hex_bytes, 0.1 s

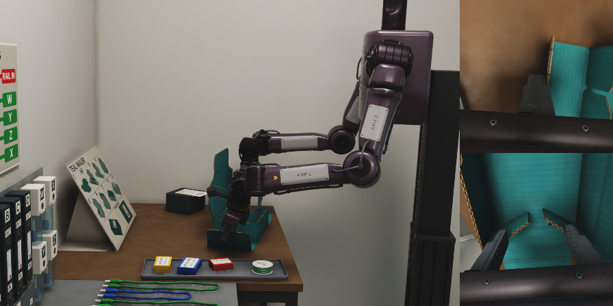R 79 510 1997, -2 100 1, -98 -2 18, 74. L -2 537 1687, -28 89 35, 19 -31 93, 0. Base. Camera 589, 0 16 99, 100 -3 0

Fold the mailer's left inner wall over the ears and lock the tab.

7F58057FE8008008005547EF7F687578785A7D0FFF800800800
